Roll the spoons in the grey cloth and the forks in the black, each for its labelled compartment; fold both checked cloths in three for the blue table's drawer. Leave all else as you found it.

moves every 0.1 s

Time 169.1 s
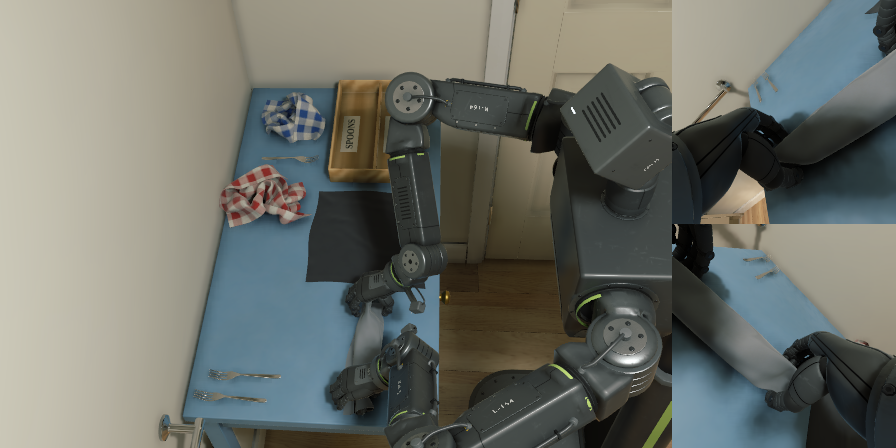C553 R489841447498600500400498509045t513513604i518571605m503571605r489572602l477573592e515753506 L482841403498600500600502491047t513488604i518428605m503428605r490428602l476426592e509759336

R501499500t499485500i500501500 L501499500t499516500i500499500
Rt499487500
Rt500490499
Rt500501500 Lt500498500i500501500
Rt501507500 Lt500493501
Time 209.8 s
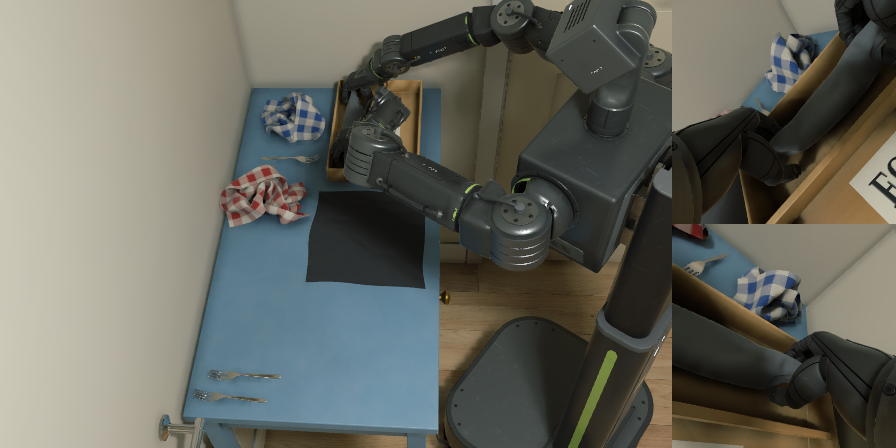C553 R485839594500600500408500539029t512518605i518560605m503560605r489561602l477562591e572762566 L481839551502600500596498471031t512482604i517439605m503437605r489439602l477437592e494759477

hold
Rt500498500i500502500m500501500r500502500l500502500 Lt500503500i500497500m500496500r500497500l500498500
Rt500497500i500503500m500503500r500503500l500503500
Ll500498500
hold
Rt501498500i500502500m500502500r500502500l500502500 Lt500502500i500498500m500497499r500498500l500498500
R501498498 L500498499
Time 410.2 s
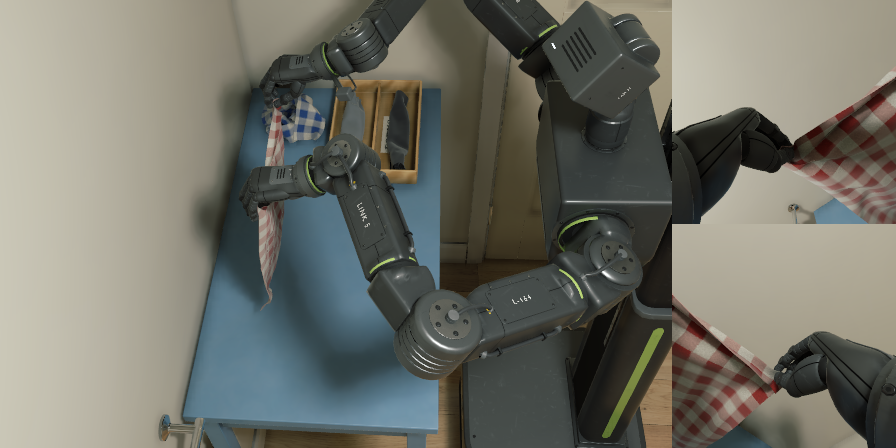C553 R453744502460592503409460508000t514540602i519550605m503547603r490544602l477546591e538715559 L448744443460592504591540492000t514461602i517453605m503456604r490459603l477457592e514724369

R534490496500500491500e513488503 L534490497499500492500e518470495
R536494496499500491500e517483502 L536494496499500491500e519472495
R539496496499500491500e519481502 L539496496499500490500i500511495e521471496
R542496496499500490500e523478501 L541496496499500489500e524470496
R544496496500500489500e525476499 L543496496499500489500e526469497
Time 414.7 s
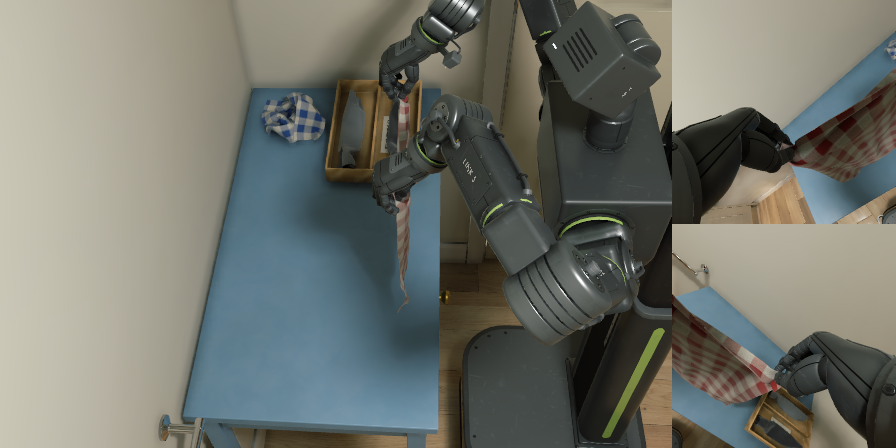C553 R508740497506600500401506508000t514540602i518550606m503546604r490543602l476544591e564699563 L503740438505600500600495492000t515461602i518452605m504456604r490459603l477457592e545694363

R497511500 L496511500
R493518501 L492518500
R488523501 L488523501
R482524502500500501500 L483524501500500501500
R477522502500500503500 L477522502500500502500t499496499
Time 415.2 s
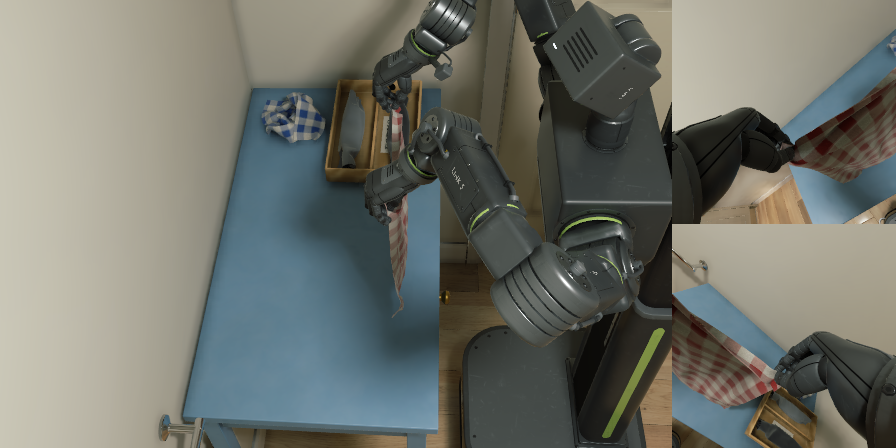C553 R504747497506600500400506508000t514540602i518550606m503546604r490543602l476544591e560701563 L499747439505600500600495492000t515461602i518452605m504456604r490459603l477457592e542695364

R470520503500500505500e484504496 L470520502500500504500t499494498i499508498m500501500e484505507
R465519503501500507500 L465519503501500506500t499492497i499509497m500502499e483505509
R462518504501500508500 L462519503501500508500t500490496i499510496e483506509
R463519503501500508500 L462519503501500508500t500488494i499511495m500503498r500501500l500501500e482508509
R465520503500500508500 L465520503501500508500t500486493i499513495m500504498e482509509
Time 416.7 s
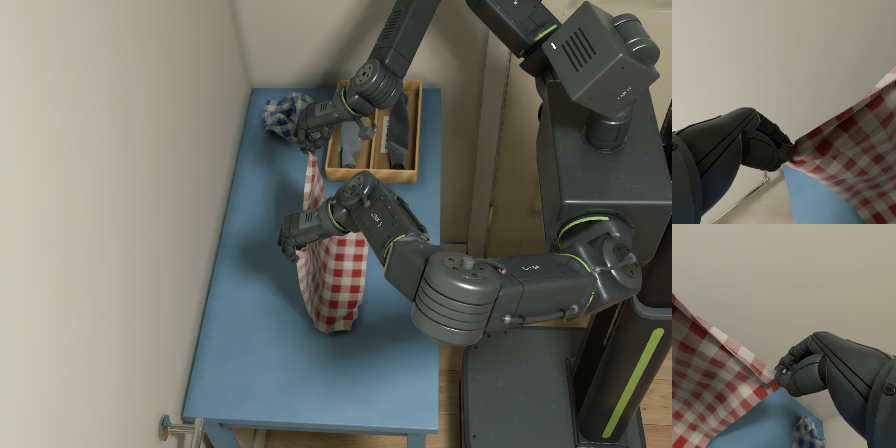C553 R463776500478598502403478508000t513540602i518550606m503546604r490543602l476544591e536715558 L458776442478598502597522491000t515460602i518452606m503456604r490460603l477458592e518711374

R472526503501500508500 L472526502501500508500e480530506
R472527502500500508500 L471526502501500508500e480535504
R471527503500500507500 L471527502501500507500
R472528503500500506500 L472528501501500506500
R473528503500500505500 L473529502501500505500
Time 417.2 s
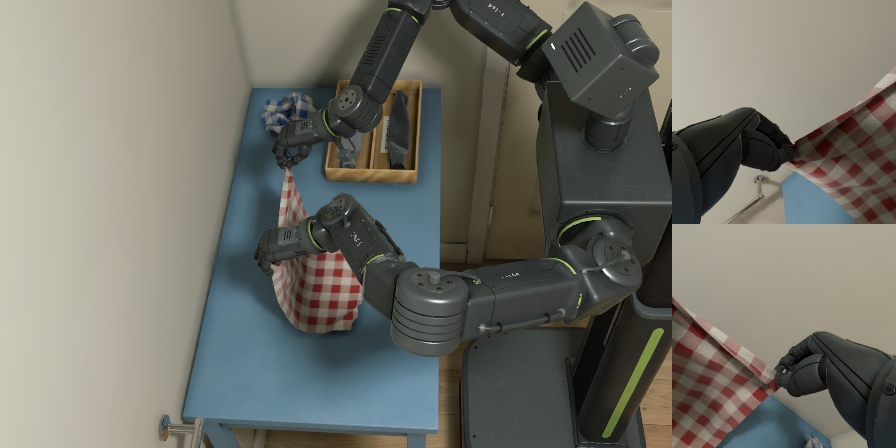C553 R450788501469595503405469508000t513540602i518550606m503546604r490543602l476544591e529724555 L445787443469595503595531491000t515460602i518452606m503456604r490460603l477458592e511723376

R474530503500500505500 L474531502501500504500
R474533503 L474533502501500504500
R473537503500500503500 L473537502e486529517
R472540503 L472539502500500503500e487535516
R472541503501500503500 L472541502e488542515
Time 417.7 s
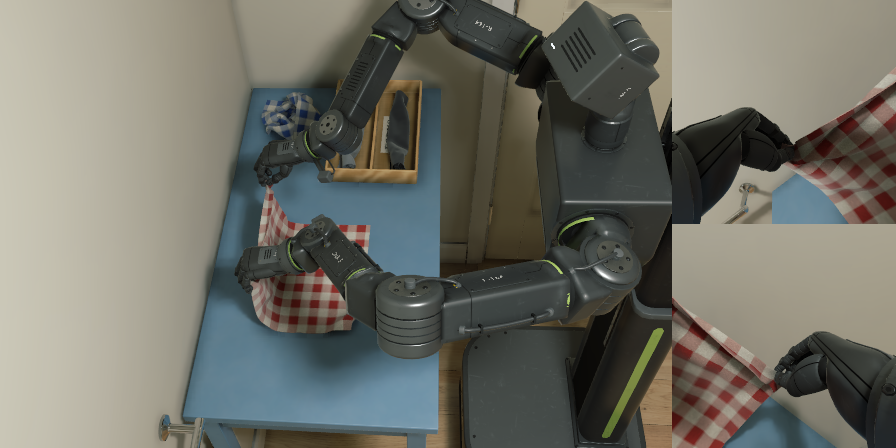C553 R439802502465594503407465508000t513540602i518550606m503546604r490543602l476544591e521735550 L434802445465594503593535491000t515460602i518453606m503456604r490460603l477458592e505735382

R474540503 L474540501500500502500e490542515
R477537502 L477537501
R480532502500501502500 L480532501500499502500
R485524502 L485525501500499502500
R490517502 L490517500
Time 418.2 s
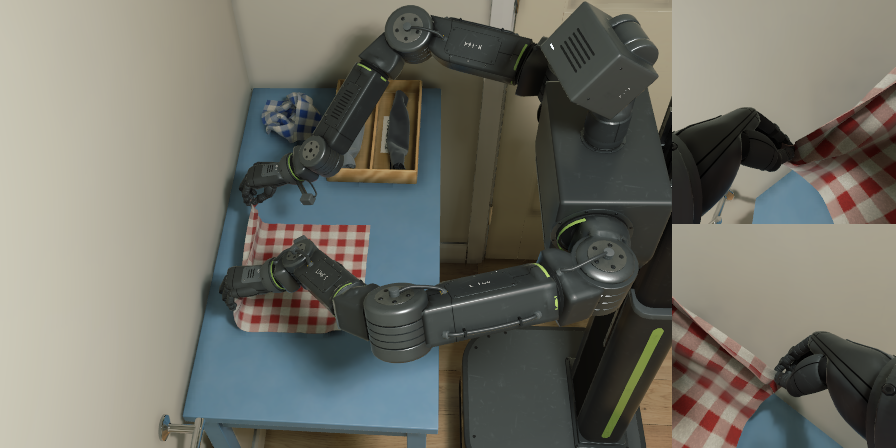C553 R429818503463593504407463508000t513540602i518550606m503546604r490543602l476544591e516747544 L424817446464593503593536492000t514460602i518453606m503456604r490460603l477458592e502749388

R495509501 L495509499
L498503499t500489495i499511496m500503499
Lt499495498i500508497m500501499
Lt499497499i500507498m500501500
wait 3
Lt499495498r500501500
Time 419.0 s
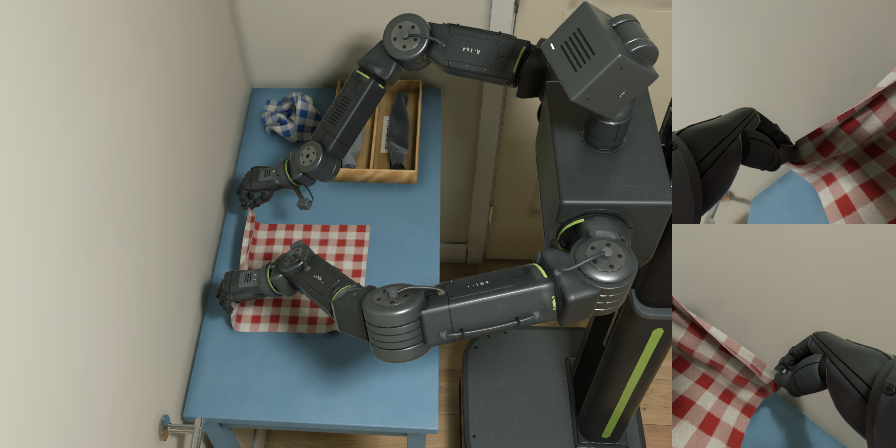C553 R427820504463593504408463508000t513540602i518550606m503546604r490543602l476544591e515750542 L422820445463593503592537492000t515461603i518453606m503457605r490460603l477458592e501752389

L501499499
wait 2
R506500500 L507499499
R512502499500500499500 L515500498
R519504498500500498500 L523500497e502496490
R523506498499500496500 L528502497
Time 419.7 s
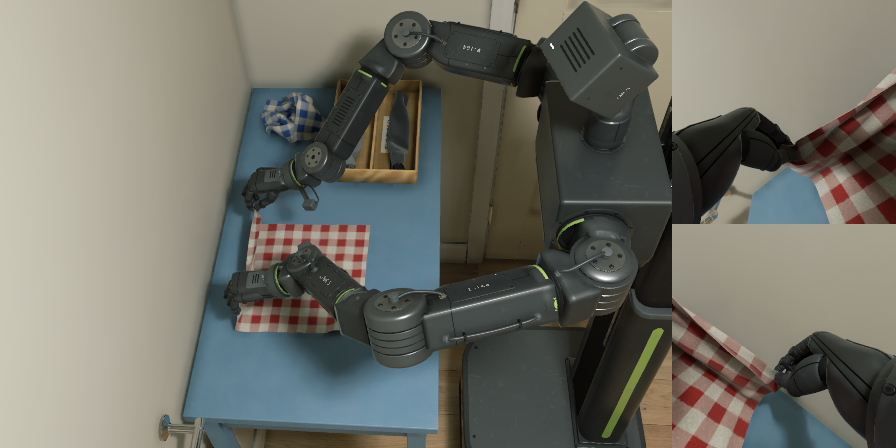C553 R431821503464593504407464508000t513540602i518550606m503546604r490543602l476544591e516749544 L427820445463593503592538492000t515461603i518453606m503457605r490461603l477458592e502751387

R523508498499500496500 L529504497t499493497i499508497m500502499
R521510498499500496500 L527508498t499491497i499509497
R518512498500500496500 L525511498t500489495i499510496m500503498
R517513499500500496500 L523514498t500487494i499512495
R516514498500500496500 L522515498t499493497i499509497m501502499l500501500e502508495
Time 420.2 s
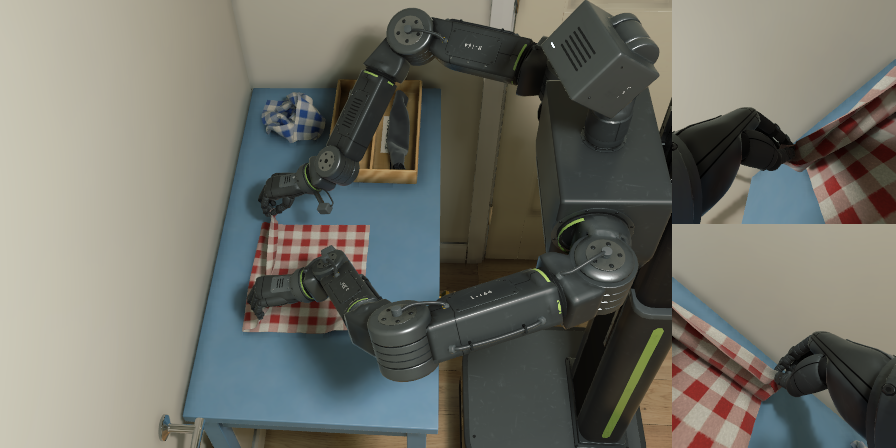C553 R439826502469595503405469508000t513540602i518550606m503546604r490543602l476544591e517750547 L437824444463593503592538492000t515460603i518453606m503457604r490461603l477458592e503753382

R515515498500500496500 L520516497t499496498i499508497e501509498
R515516498500500495500e501512502 L519518498e501510499
R514518498499500494500 L519521498500500499500e501511499
R514519499499500493500 L518522498500500498500
R512520499499500493500 L517523498
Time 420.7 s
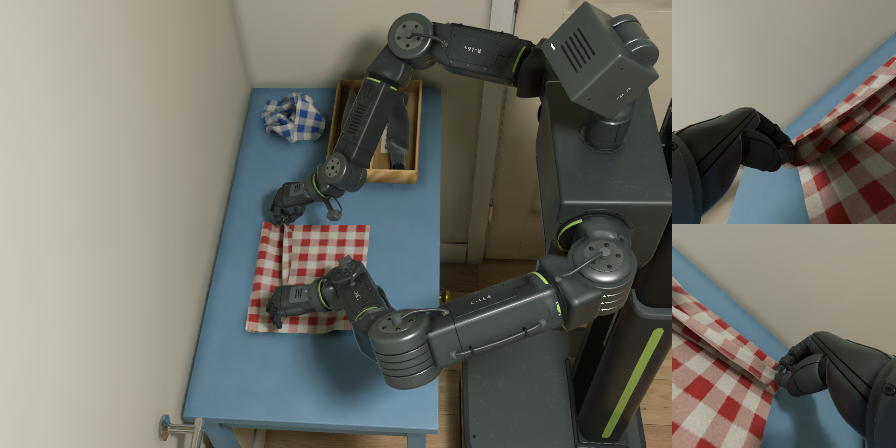C553 R445834502477597502403477509000t513540602i518550606m503546604r490543602l476544591e518754548 L445833443464593503593536492000t515461603i518453606m504457605r490461603l477459592e504757381

R511517499499500494500 L513519499500500498500
R508513499500500495500 L510515499500500498500
R505507499 L506509499
hold
hold
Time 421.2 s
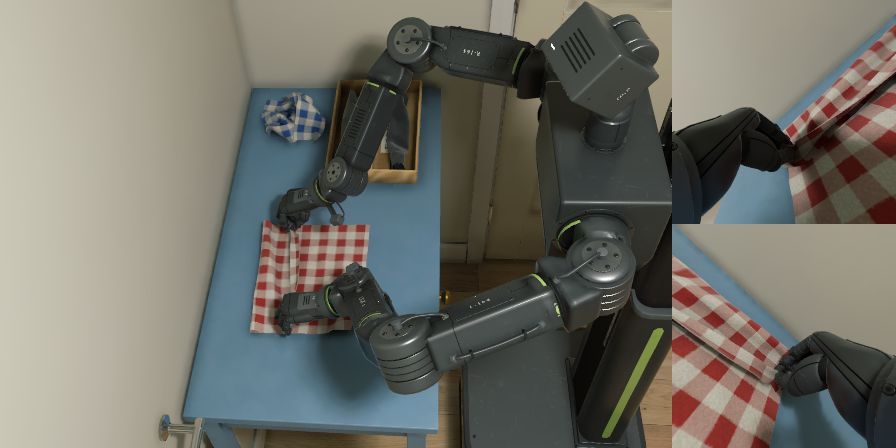C553 R447838501483598502402482509000t513540602i518550606m503546604r490543602l476544591e518755547 L448838443466594503594534492000t515461603i518453606m504457605r490461603l477459592e504761381

hold
R499495500 L497493500
R495490501500500501500 L492487501
R489482502500500503500 L484478502500500501500e498486502
R484477502500500504500 L478473502500500502500e497485505
R480476503500500505500 L473471502500500503500e496484508
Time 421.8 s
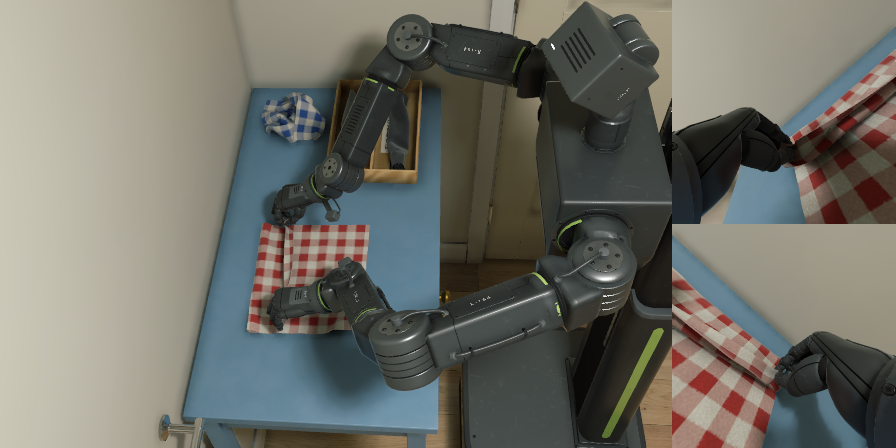C553 R444834502480598502402480509000t513540602i518550606m503546604r490543602l476544591e518753547 L443832443465594503593535492000t515461603i518453606m504457605r490461603l477459592e504757381

R477479503500500505500 L471474502500500503500e497488507
R475484503501500505500 L469480503e496492512
R473489503501500505500 L467485503500500502500e496498514
R470492503501500506500 L465490503501500502500t499494498e496500517
R470494503500500505500 L465493503501500503500t499492497i499509497e496503519
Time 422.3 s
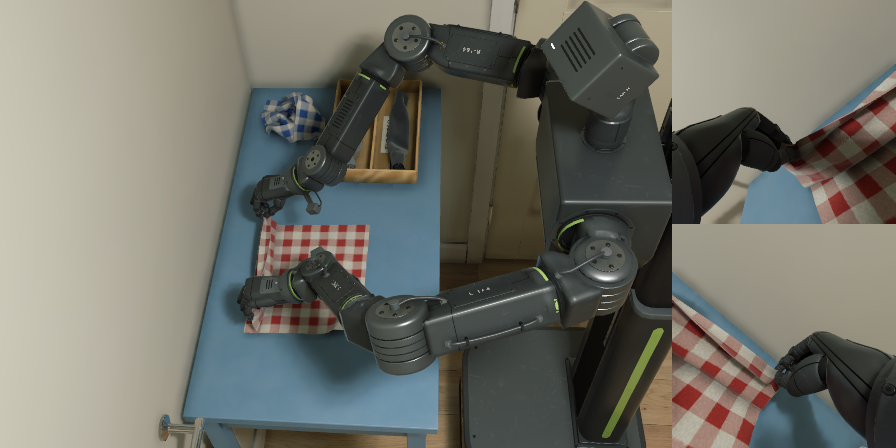C553 R433827503474596503404474508000t513540602i518550606m503546604r490543602l476544591e516752543 L429824445462593503592538492000t515461603i518453606m504457605r490461603l477459592e502754386

R474496503500500505500 L470495503t499490496i499510497m500502499
R480497503 L478497502500500503500t500488495i499511496m500503499
R489503502 L488503501500500503500t500486493i499512495m500504498
R496509500500500500500 L497510500500500504500t500484492i498513494
R501516500500500498500 L502518499t499490496i498510496m500503499
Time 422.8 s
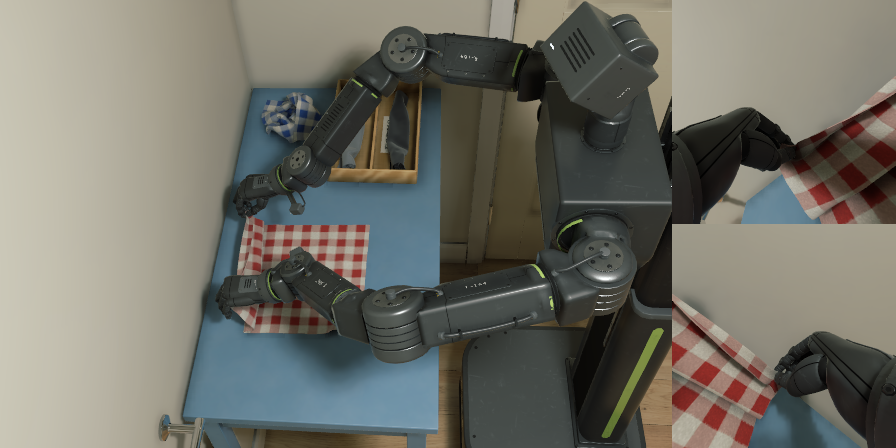C553 R424828504470595502405470508000t513540602i518550606m503546604r490543602l476544591e514755539 L420824446459591504591541492000t515460603i519453606m503458605r490461603l477459592e501756391

R504518500500500497500 L506523499500500504500t498495498i498507497m500501499
R509517499500500496500 L511522498
R515515498500500495500 L519519498501500504500t499495498
R521511497500500495500 L526514497e503510491
R526508497499500495500 L531512497501500503500e503507490
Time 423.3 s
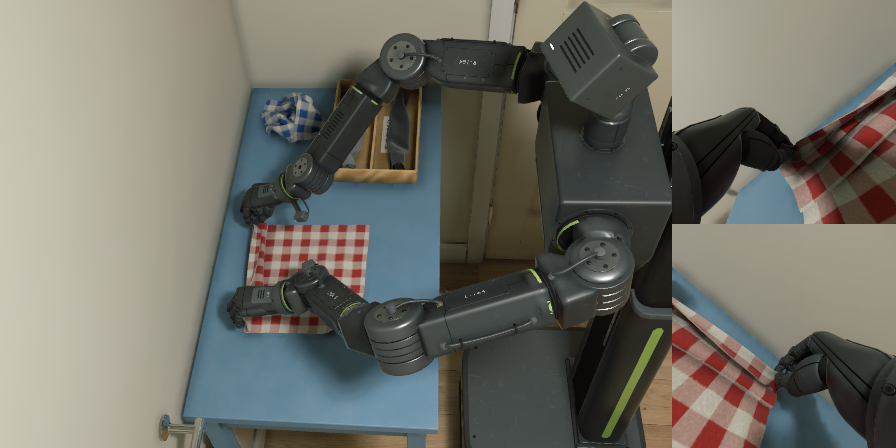C553 R428835503476597502403476508000t513540602i518550606m503546604r490543602l476544591e514757538 L425833445455589504589546493000t514460603i517452606m503457604r490461603l477459592e502763389

R528506497499500495500 L532510497500500502500t500493497i500509497
R527505498499500495500 L532508497t500491496i500510496m500502499
R527505497500500495500 L532506497t500489495i499511496m500503499
R527504497500500495500 L532505497t500487494i499512495
R526503497500500496500 L530504497t500485493i499513495m501504498e503501491
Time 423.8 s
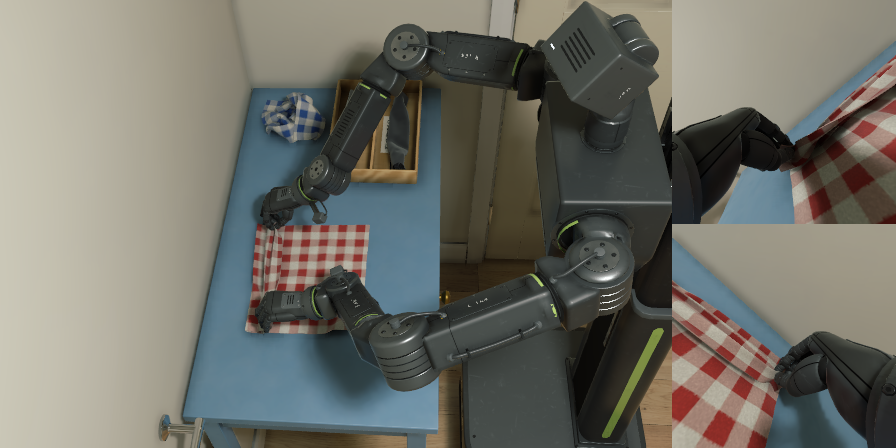C553 R440837502482598502402482508000t513540602i518550606m503546604r490543602l476544591e516756543 L438836444453588504588547493000t514460603i518453606m503458605r490461603l477459592e504765383

R523502498500500497500 L527504497i499514495
R518502498500500498500 L522503498
R513502499500500498500 L516502498t500488494i498512495m500503498
R508501499 L509501499t499493497i499509497m500502499
Lt499495498i500508497m500501499
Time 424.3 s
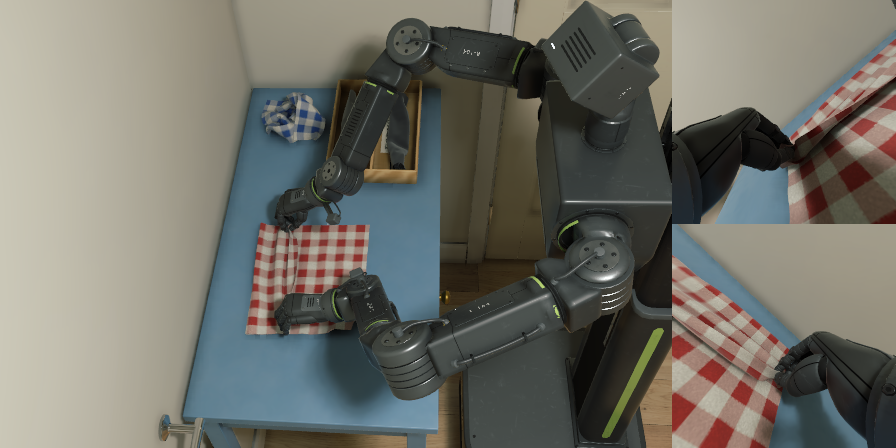C553 R447839501486599502401486509000t513540602i518550606m503546604r490543602l476544591e517755546 L447838443453588504588547493000t514460603i517452606m503458604r490461603l477459592e505765381

R502499500
hold
hold
R502500500 L503499500
R503500499500500499500 L506500500
R504501499 L509500500
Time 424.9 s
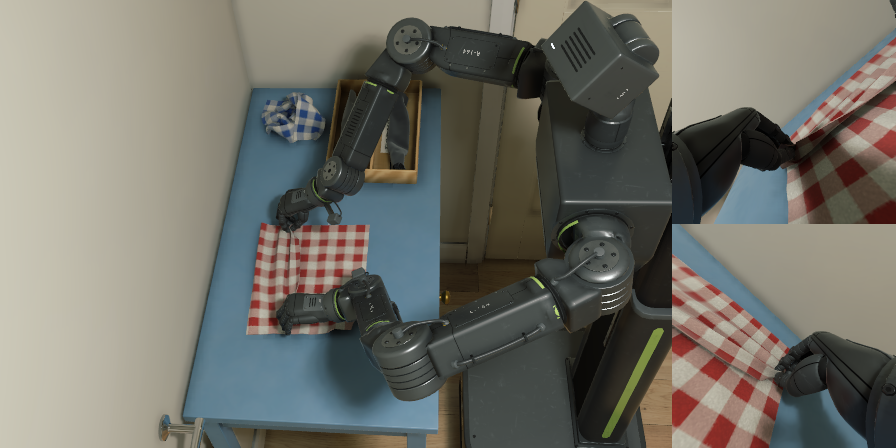C553 R447839501487599502401486509000t513540602i518550606m503546604r490543602l476544591e517755546 L448838443453588504588547493000t515460603i519453606m503457605r490461603l477459592e505766380

R505502499499500498500 L511500500
R506502499499500498500 L511500500
R506502499500500497500 L510500500
R506501499t501508497i499490497m501498499r500502500l500502500 L508500499t498498499i499506498m500499500r500498500l500498500
R505501499500500498500t500497500i500496498m500501500r500505500l500505501 L506500499t498504501i499503499m500497501r500494500l500496500
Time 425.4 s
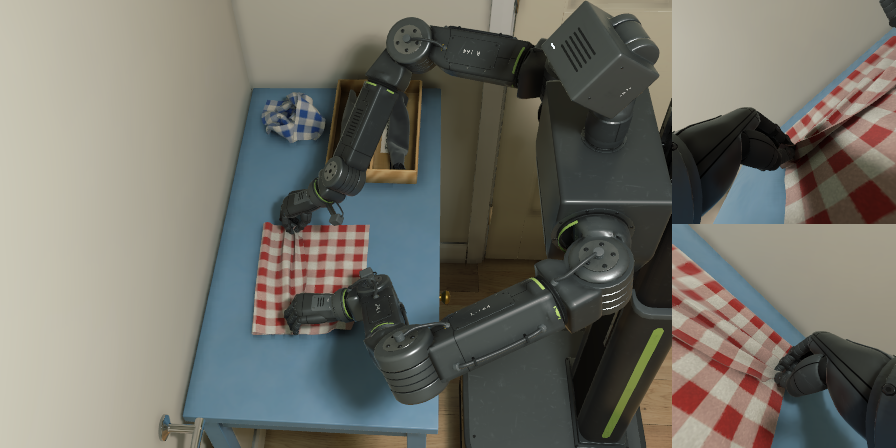C553 R449840501490599501401490509000t513539602i518550606m503546604r490543602l476545591e517755546 L452838443453588504588547493000t515461603i519453606m503457605r490460603l477458592e506766379

R504500500500500498500t499489502i500501499m500505500r500509500l501506500 L505500499t498511501i499497499m500492500r500490500l500489500
R504500500i500500499m500504501r500506500l500506500 L504499500t498508501i499500499m500496500r500494500l500493500
R504500500500500498500t499485502i500505500m500507501r500507500l500508500 Lt498512501i499494499m500492500r500491500l499492500
R505500499t500493501i500503500m500504500r500503500l500505500 L503498500t499505501i500497500m500498501r500496500l500496500
R505500500t500493500i500506500m500506500r500506500l500507500 L504498500t500508500i500492500m500493500r500493500l501494500
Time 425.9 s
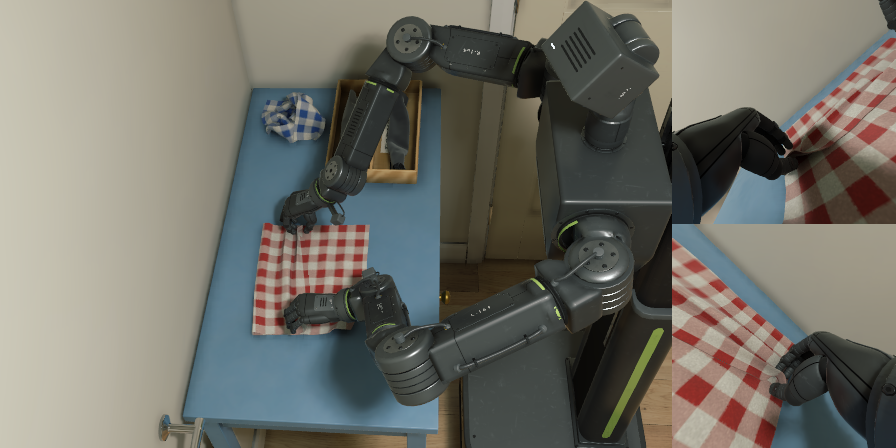C553 R451840501492600501401492509016t512525604i518553605m503553605r490553602l477555592e517754546 L453838443453588504588547493013t512474605i517449605m503448605r490449602l476448592e506766379

R506499500500500499500t500498500i500503500m500502500r500503500l500503500 L505498499t500502500i500498500m500498500r500497500l501496500
R507499499t500496500i500505500m500504500r500505500l500505500 L506498499t500505500i500494500m500494500r500494500l500494500
R508499499m500503500 L507498499t500502500i500498500m500498500r500497500l500497500
R510499499t500497500i500503500m500503500r500503500l500503500 L509498499500500499500t500504500i500496500m500495500r500495500l500495500
R511498499t500497500i500502500m500503500r500503500l500502500 L511497499500500498500t500502500m500498500r500498500l500498500
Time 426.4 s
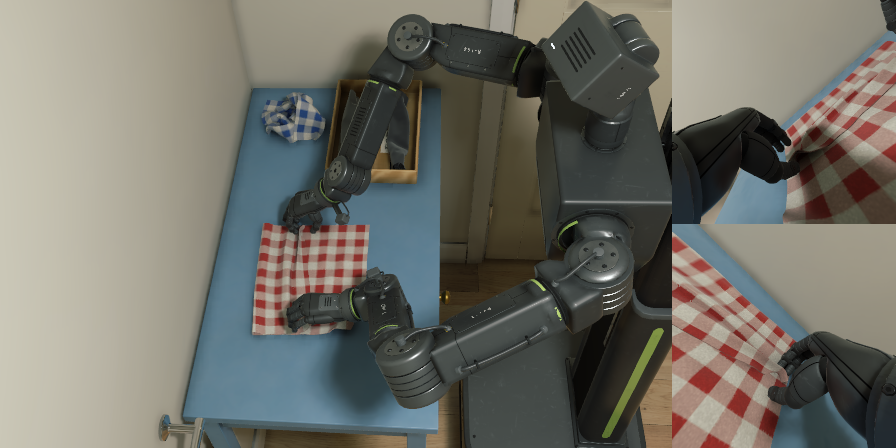C553 R454840501493600501401493509025t512521604i518558605m503558605r490559602l477560592e518754547 L455838443454588504588547493024t512479605i517443605m503442605r490442602l477441592e506766378

R513497499i500502500l500502500 L513497499500500497500t500504500i500497500m500497500r500497500l500496500
R514495499t500497500i500503500m500503500r500503500l500503500 L514495499499500497500t500502500
R519489498e503490506 L516491499499500493500t500503500i500497500m500497500r500497500l500497500
R523483497t500498500i500502500m500502500r500502500l500503500 L518486498499500488500
R524478498 L518483498499500485500t500503500i500498500m500497500r500498500l500498499
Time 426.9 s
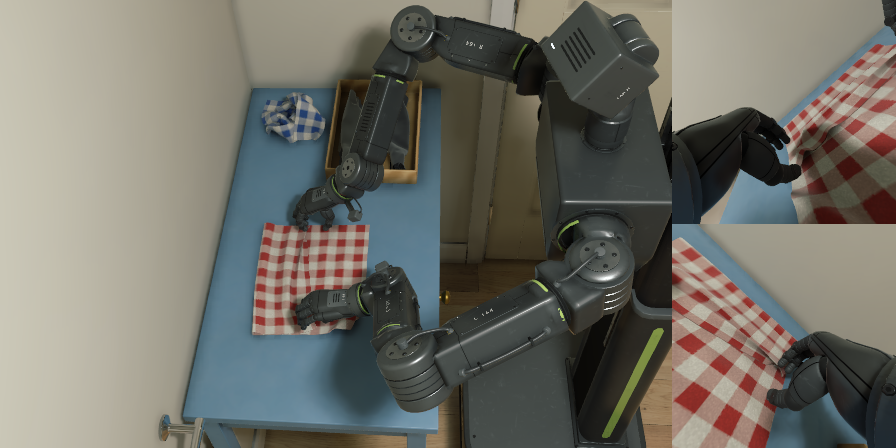C553 R461836500493600501401493509032t512517604i518562605m503562605r489562602l477564592e520751550 L462835442463593503592537492031t512482605i517439605m503439605r489438603l477437592e507764375

R522478498 L516484498499500485500
R515484499 L511488500499501489500i500499500m500499500
Ll500499500
hold
R501499500
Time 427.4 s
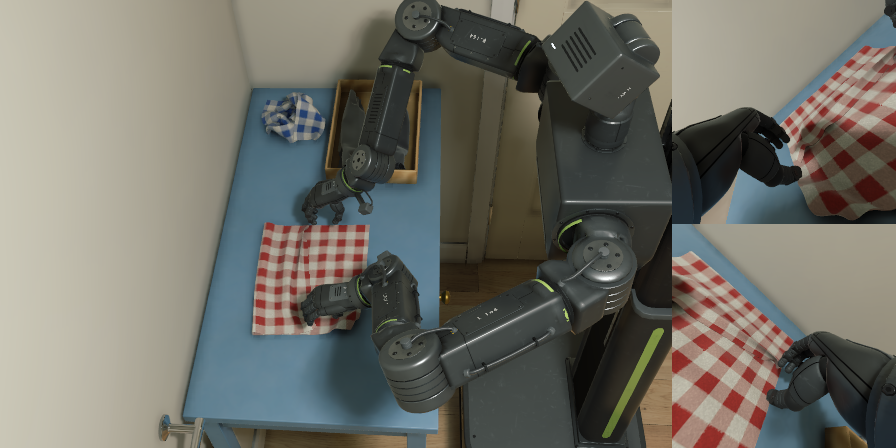C553 R465831500493600501401493509032t512517604i518562605m503562605r489562602l477565592e522748553 L465831442474597503596526491034t512484605i517438605m503437605r489438603l477435591e507758373

hold
hold
R510501498l500499500 L507501502499499496500t500499500i500501500m500501500l500501500
R520503497500500499500t501501500i500499500m500499500r500499500 L513503505499499492500r500501500
R530506495t501505500 L520505508499500489500t501495499i500502500e496495508
R534508495499500498500t500501500l500499500 L522507510499500487500t500499500i500501500m500501500l500501500
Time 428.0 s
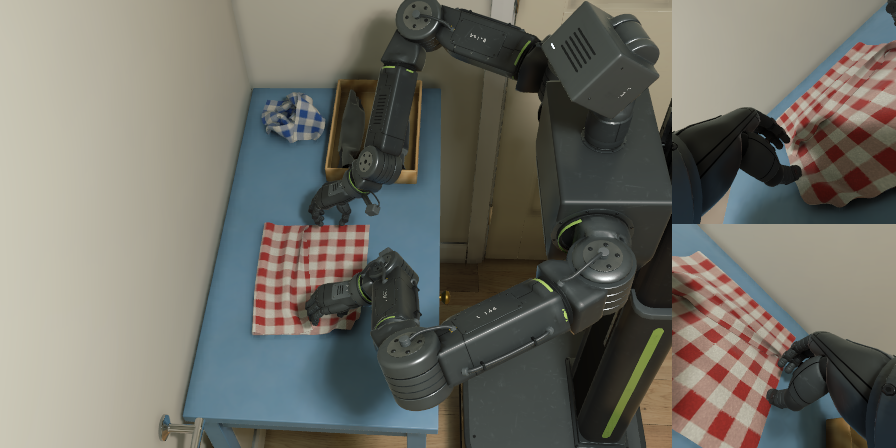C553 R470832499494600501401494509031t513518604i518561605m503561605r489562602l476564592e523748555 L469832443481598502598519492031t512483604i517439605m503438605r489438603l477436591e507758374

R532509495t500504500i500499500m500499500 L521509510499500488500
R526511495500500498500t500498500 L518510509499500489500
R519512496500500498500 L513511506499500492500
R513513497 L509512504499500494500
R508513498 L506513502
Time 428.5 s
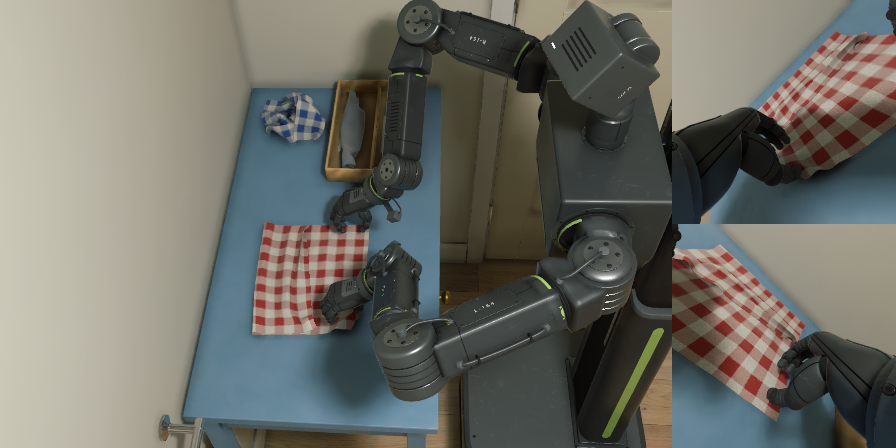C553 R480837497496600500400496509030t513518604i518560605m503560605r489562602l476563592e523752556 L476837447495600500600505492031t512482605i517439605m503439605r489439603l477437591e505758377

R505513499 L503513501
R502512500 L502512500
R501509500e500509499 L501510500
R501506500e501507501 L501506500
R501504500e501506501
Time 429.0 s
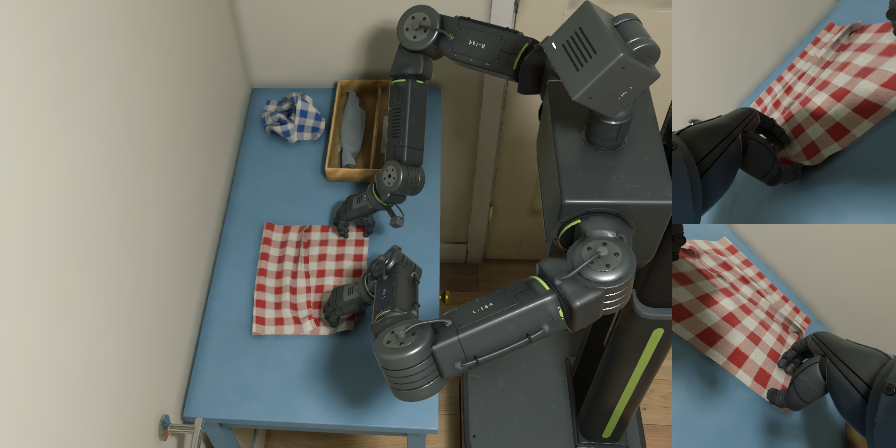C553 R482841497496600500400496509030t512518604i518560605m503560605r489562602l476563592e523755555 L477841447496600500600504492030t512482604i517439605m503439605r489439603l477437591e505761378

hold
Rt500499501 Lt501501500
hold
Rt501499501
Rt501500500r500496500l500496500 Lt501500500r500504500l500504500
Rt501506499i500497500m500498500r500494500l500494500 Lt501494500i500503500m500502500r500506500l500506500
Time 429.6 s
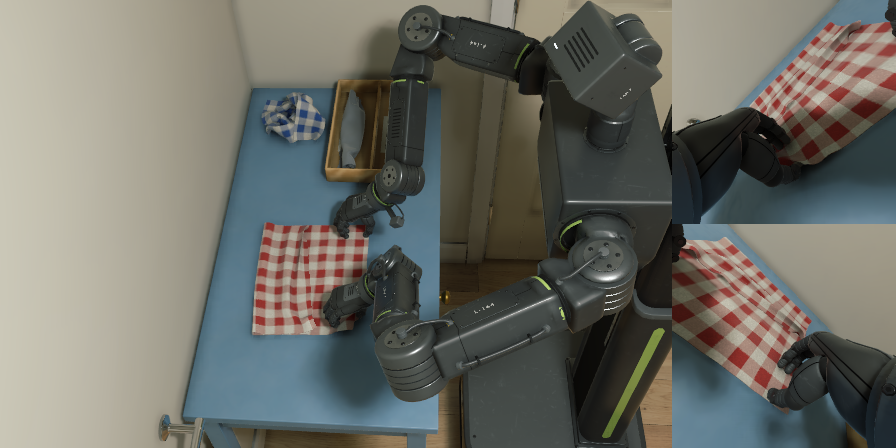C553 R482841497497600500400497509029t512519604i518560605m503560605r489560602l476561592e523756555 L477841447497600500600503492030t512482604i517439605m503439605r489440603l477439592e505761378

Rt501501500i500501500m501500500r500497500l501497500 Lt502487498i500506499m500504499
Rt501507499i500497500m500498500r500497500l501497500 Lt502482496i500509498m500505499
Rt502514497i500494499m500497499 Lt502483496i500508498m500505499r500502500l500502500
Rt502517496i500492499m500496499l500498500 Lt501493498i500504499r500503500l500503500
Ri500493499m500496499r500498500l500498500 Lt500502501i500501501r500504500l500504500
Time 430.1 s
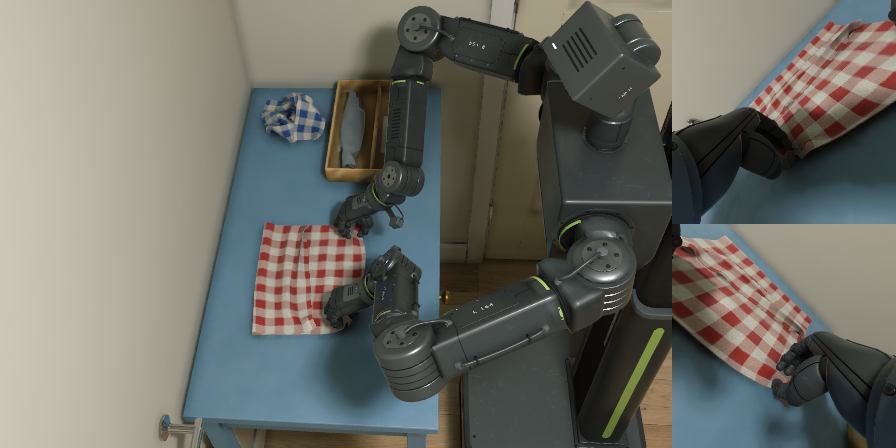C553 R481841497496600500400496509010t514532601i518554604m503556604r490556602l477557592e523756555 L476842447496600500600503492006t514465601i517449603m503445604r489446603l477444592e505762379

Rt500504500i500497500m500497500r500497500l500497500 Lt499505502i500499501m500501501
Rt499497502i500500501r500496500l500496500 Lt499506502i500498501l500502500
Rt499494503m500499501r500496500 Lt499505502r500502500l500502500
Rr500497500l500497500 Li500498501l500502500
Rt500496501i500501500r500499500l500499500 Lt499503501l500501500
Rt500493501i500503500m500501500r500503500l500502500 Lt499505502i500497501m500499501r500497500l500497500
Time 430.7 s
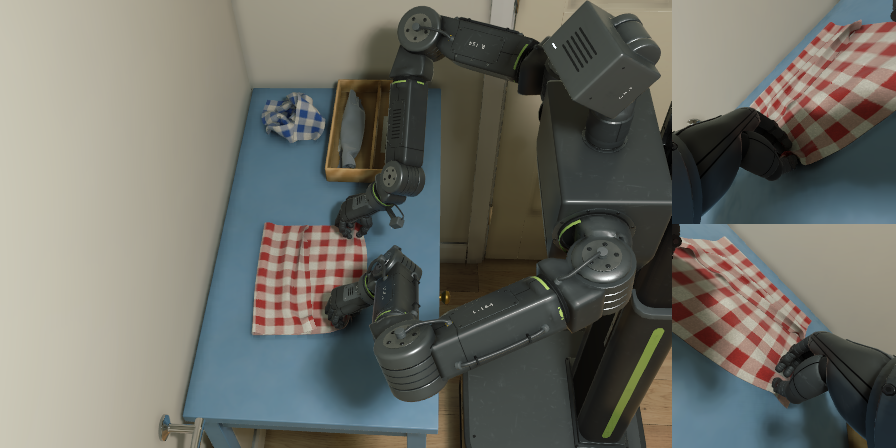C553 R481841497496600500400496509009t513532602i518552605m503555605r490551602l477552592e523756555 L477841447496600500600504492011t513470603i517447605m503446605r490450603l477448592e505762379

Rt499491502i500505501m500502501r500506500l500506500 Lt499507502i500496501m500498501r500494500l500493500
Rt499490502m500503501r500507500l500507500 Lt499508501m500497500r500493500l500493500
Rt499490502i500504501 Lt499509501i500496500m500497500
Rt499490502r500502500l500502500 Lt500510501
Rt500489502i500503500m500502500 Lt500509501i500497500
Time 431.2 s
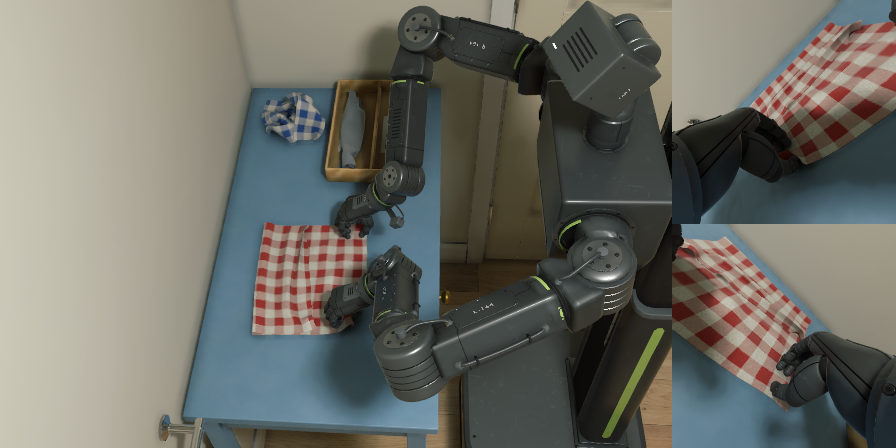C553 R481841497496600500400496509017t513526603i518556605m503556605r489558602l477559592e523756555 L477841447496600500600504492019t513474603i517443605m503443605r489442603l476441592e505762378

Rt500489502 Lt500509501
Rt500498501i500498500m500499500r500494500l500495500 Lt500502501r500504500l500504500
Rt501506499i500494499m500497499l500494500 Lt500493499i500504499m500502499r500505500l500505500
Rt501513497i500491498m500495499 Lt501486497i500507499m500504499
Rt502514496i500491498 Lt501484495i500508498
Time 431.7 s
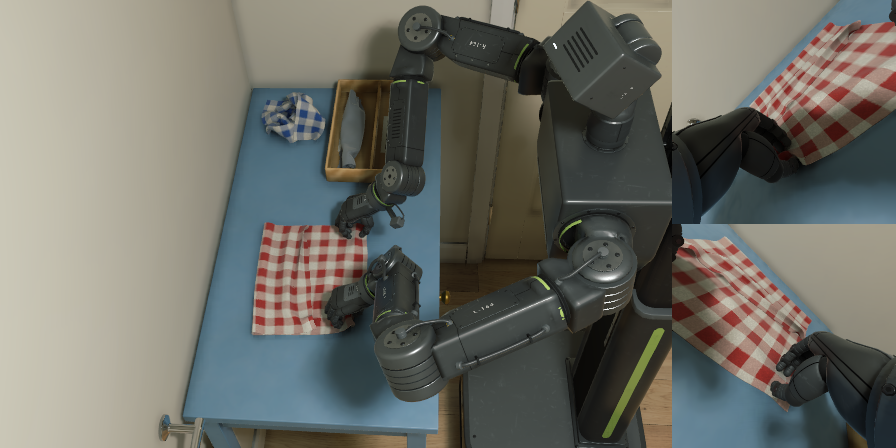C553 R482841497496600500400496509012t513530602i518553604m503555604r489552602l477554592e523756555 L477841447497600500600503492015t513472603i517445604m503444604r489447603l476445592e505762378

Rt501511496m500496499r500498500l500498500 Li500506499m500504500r500501499
Rt501506498i499496499r500498500l500498500 Lt501493498i500505499m500503500r500502500l501502500
Ri499496499m500498500r500497500l500497500 Lm500503500r500502500
Rt500505498m500498500 Lt500496499i500504499r500503500l500503500
Rt501506498i500495499m500498500r500498500 Lt500495498i500505498m500503499r500503500
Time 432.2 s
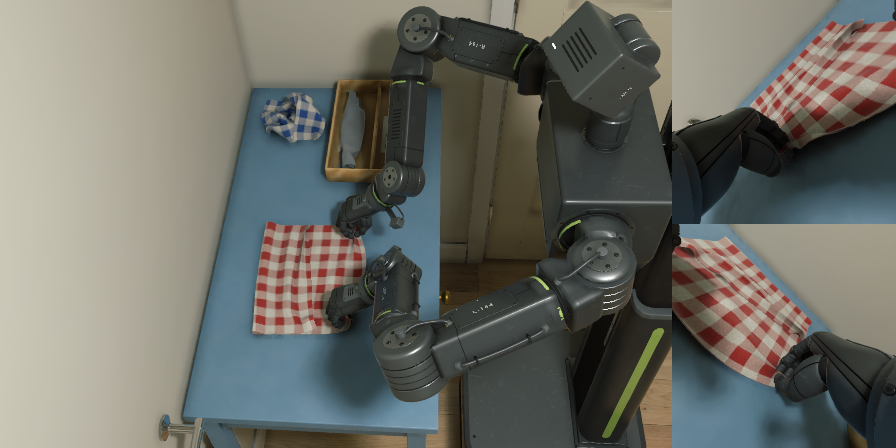C553 R481841497496600500400496509000t514537601i517549604m503551604r489549602l477551592e523756555 L477841447496600500600504492000t514462600i518449604m503448604r489449602l477448592e505762378

Rm500498500l500499500 Li500506498l500502500
Rt501507498m500498500r500498500l500499500
Ri500494499m500498500l500498500
Ri500494498
Rt501508497i500493498m500497499r500498500l500498500
Lt500495498
hold
Rm500498500
Ri499493498 Ll500501500
Rl500499500
Rt501509497i499492498
Rr500499500
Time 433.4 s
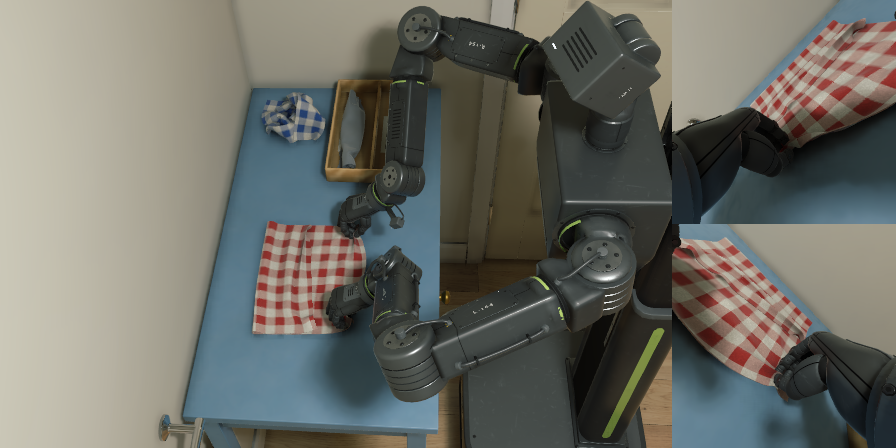C553 R481841497496600500400496509000t514537602i517548605m503547604r490545602l476547592e523756555 L477841447496600500600504492000t514461600i518449604m503449604r489451603l477451592e505762378

Rm500498499
Rt501510496i500491497m500497499r500498500l501499500
hold
Rl500499500
R501499500500500499500l500499500 L500498500500500499500
R500494500500500497500t501511495 L500493500500500498500
R498487500500500496500 L498486500500500496500m500503499e499487498
R497480500500500494500 L497479500500500495500r500501500e498480499
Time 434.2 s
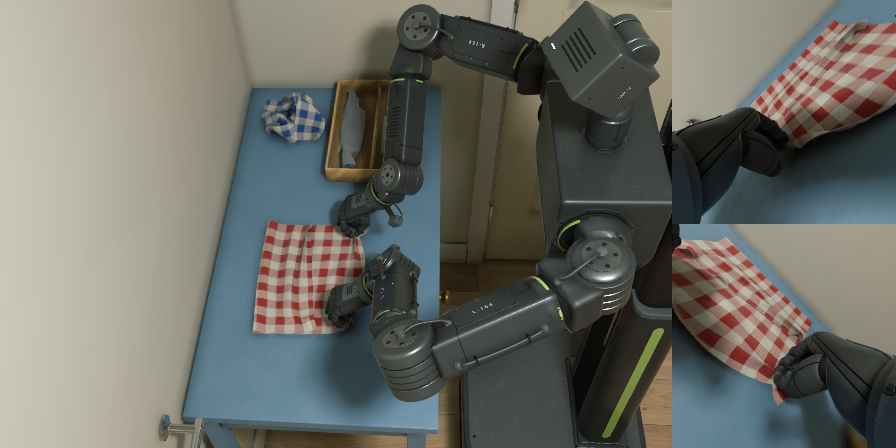C553 R481840497498600500400498509000t514538602i518548605m503546604r490543602l477545592e523754556 L476840447498600500600502492000t514461600i518449604m503449604r489451602l477451592e505760378

R495477500499500493500 L495476500500500493500e498477499
R492478501499500492500 L493478501499500492500t500494498e498479500
R487480501499500491500 L488480501499500491500
R483483501499500490500 L485483501499500490500
R480485501500500489500 L481485501499500490500i499507498
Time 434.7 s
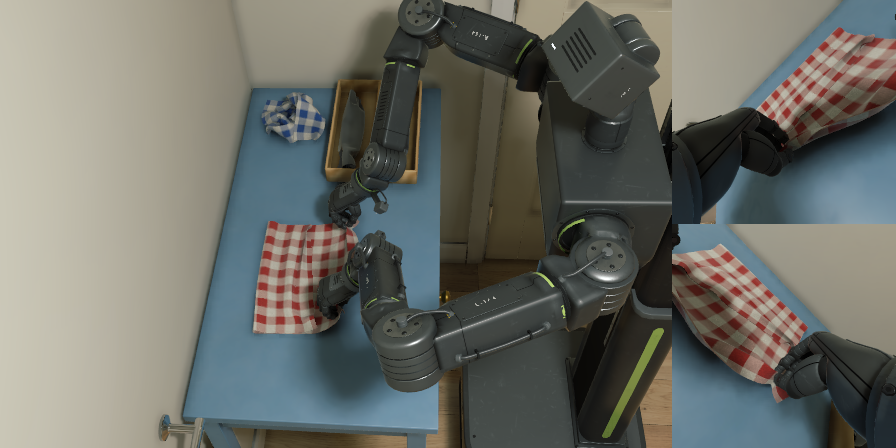C553 R477831497510599499401510509000t514538602i518548605m503546604r490543602l477545592e523746555 L473831447510599499599490492000t514461601i518449604m503450604r489452602l477451592e504752378

R479488501500500490500 L480488502499500490500r500501500
R478491501499500491500 L480492502499501490500
R478496501499500491500 L480496502500500491500i500508498m501503500l500501500
R478499501499500492500 L479498502500500492500
R477501502499500492500 L478501502499500493500t501493498
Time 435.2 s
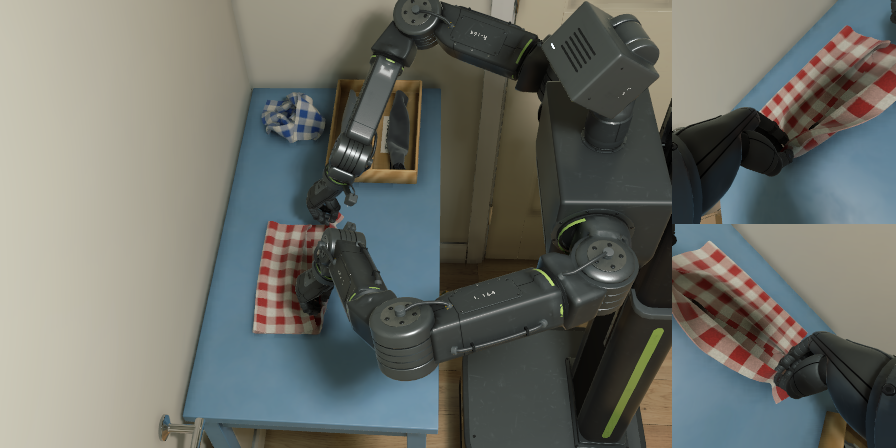C553 R468828498525597498403525508000t514538602i518548605m503546604r490543602l477545592e520743550 L464828448524597498597476492000t514462601i518450605m504450605r489453602l477451592e503750382

R477502502499500493500 L478502502499500493500t501492497m500503499r500501500l500501500
R476503503499500493500 L478504502499500493500i499508498m500503499
R474506502499500492500 L476506502499500492500i499509497m500504498l500501500
R471510503500500491500 L472509502499500491500t500491496r500501500
R470512503500500491500 L471512502500500491500l500501500e495518533
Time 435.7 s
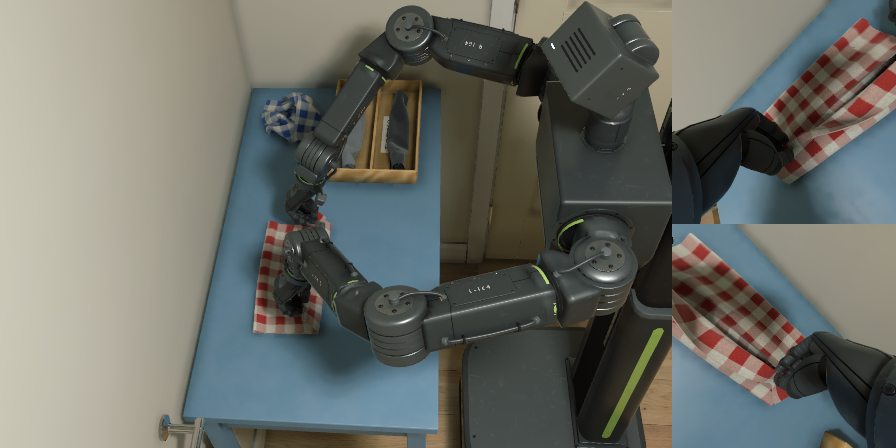C553 R457830499536593497407536508000t514538602i518548605m503546604r490543602l477545592e516748543 L454830449536593496593464492000t514462602i517450605m504451604r489454603l477452592e501754390

R472513503500500492500 L474513502500500492500
R480510501499500495500 L482510502500500494500
L491505501
hold
R501499500
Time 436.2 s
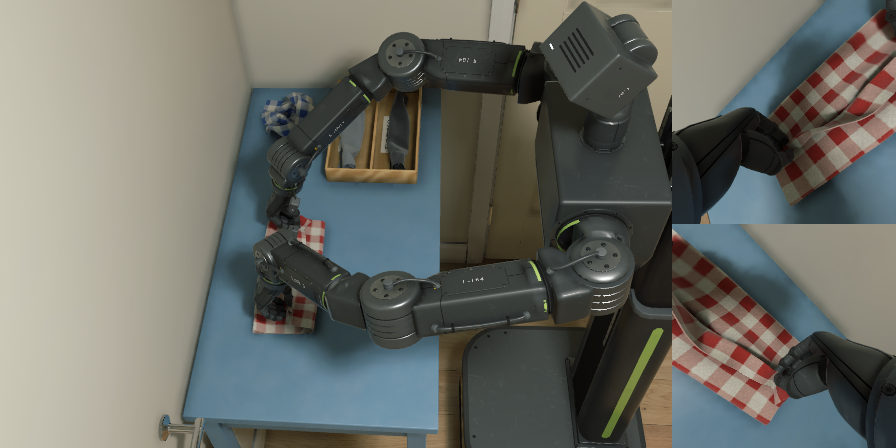C553 R449834499544590496410544508000t514538602i518548605m503546604r490543602l477545592e512755535 L447834450544590496589456492000t514462602i517449605m504451604r489454603l477453592e500759399

hold
hold
hold
hold
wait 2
R497501501500500499500 L498501500
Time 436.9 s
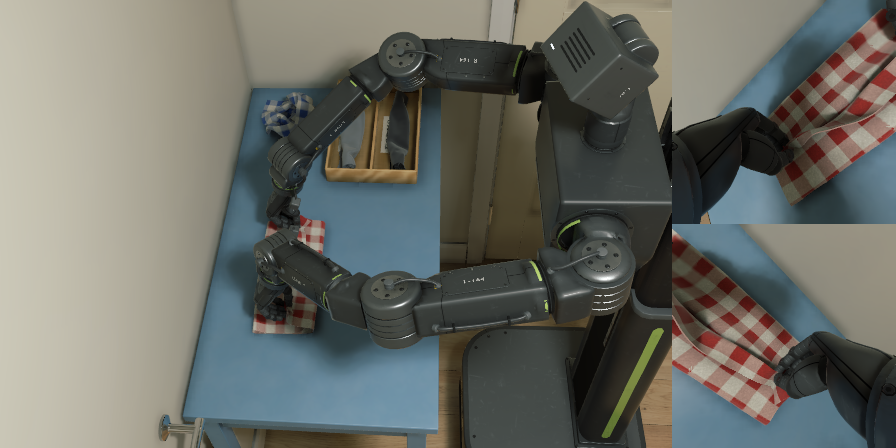C553 R449834499543590496410543508000t514538602i518548605m503546604r490543602l477545592e512755535 L447834450544590496589456492000t514462602i517449605m504451604r489454603l477453592e500759399

R493503501 L494503500500500499500
R488506501500500498500 L489506501
R485508501500500498500 L485507501500500498500
R485507501500500498500 L485507501
R489506501t501510496 L489506501500500498500
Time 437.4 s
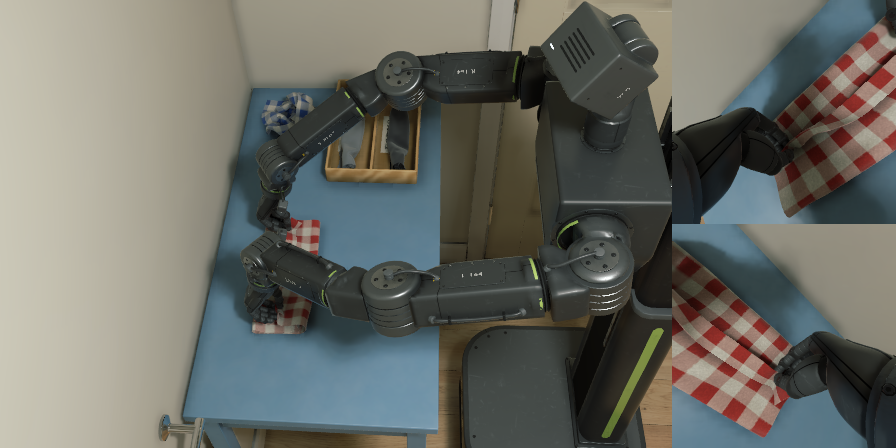C553 R444837500546588496412547507000t514538602i518548605m503546604r490543602l477545592e511760527 L441837450546589496588454492000t514462602i517450605m504451604r489454603l477453592e501763407

R494503500t500506498i500493498m500499500r500501500l500501500 L494502501500500500500m500503499
Rt499497501i500499499m500503501r500505500l500505500 Lt501491497i500509497
R501499500501500502500t499490502i500502500m500505501r500506500l499507500 L501498500500500503500t500496499i500507498m500502500r500499500l500498500
R502498500501500504500t499490502r500507500 L502498499500500504500t499505501i500502499m500499500r500495500l500495500
R502497500501500505500t499488502i500506501m500506501r500507500l500506500 L503497499500500505500t499513502i500497500m500496500r500493499l500493500
